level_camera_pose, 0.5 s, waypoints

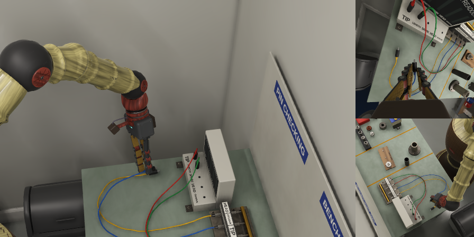R -64 1293 934, 14 93 -35, 52 -37 -77, 12. Camera 1400, 2 75 66, 100 -3 0
R484823484514593465552463423012

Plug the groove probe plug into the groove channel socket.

R494814478532571437577442474000
